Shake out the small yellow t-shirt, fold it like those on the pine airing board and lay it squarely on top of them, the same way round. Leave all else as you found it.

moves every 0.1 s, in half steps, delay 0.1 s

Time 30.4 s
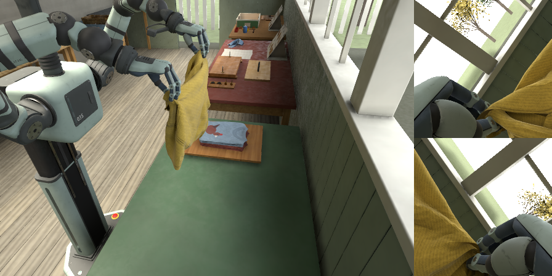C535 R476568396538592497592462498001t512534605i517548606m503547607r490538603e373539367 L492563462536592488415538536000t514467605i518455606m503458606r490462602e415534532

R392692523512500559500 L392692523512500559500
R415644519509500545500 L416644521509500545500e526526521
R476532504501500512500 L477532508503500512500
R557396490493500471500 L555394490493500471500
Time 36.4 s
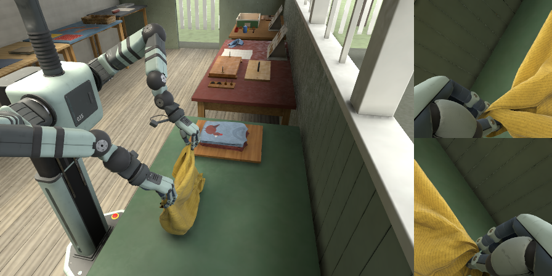C535 R465650380509600500599491493000t512535605i518549606m503547608r490538603e386566349 L480647445507600497411508546000t515467604i518454606m503459606r490462602e443560515

R486544443 L482546444502504504500
R486542443498504504500 L482546444502506504500
R486540441500504504500e482534482 L482544444
R486540443500502504500 L482544446500504502500
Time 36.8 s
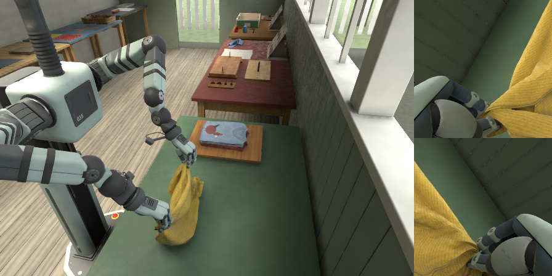C535 R462660367505600500599495491000t512535605i518549606m503547608r490538603e381573344 L477658431504600498413505549000t515467604i518454606m503459606r490462602e445567500

R486538445500502504500 L482542446500504504500
R487538449498502504500 L483542447502504504500
R487538451500502502500 L485544451502504504500
R487538453500504502500 L485544455500504504500
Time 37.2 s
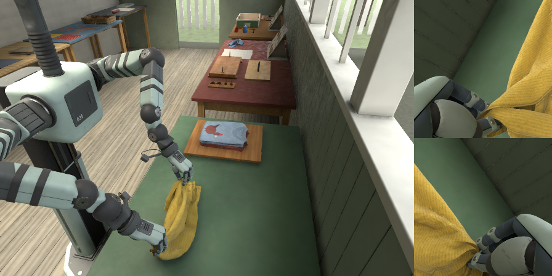C535 R459669354502600500599498490000t512535605i518549606m503547608r490538603e378579341 L473667419502600500414502551000t515467604i518454606m503459606r490462602e444576487

R488538457 L486542457500504502500
R490538461498502502500 L488542461
R490540463 L488542463e486550463
R491540467 L488542465e489560473
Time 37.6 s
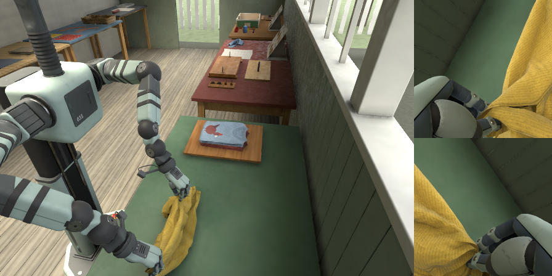C535 R457678344500600500599500488000t512535605i518549606m503547608r490538603e377584340 L471677410500600500415500553000t515467604i518454606m503459606r490462602e442585478

R491538471 L489542469e489562475
R491536473 L489538471e488558477
R491534475 L491536475e486556481
R492532479 L492534477e484554484
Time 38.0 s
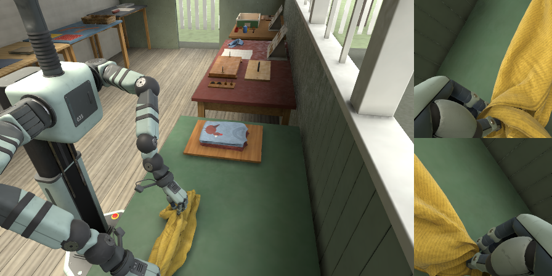C535 R455687337500600500599500488000t513535605i518549606m503547608r490538603e379588340 L469686402500600500415500553000t515467604i518454606m503459606r490462602e439597472

R494526482 L494528482e484546486
R495514490 L495516490
hold
hold
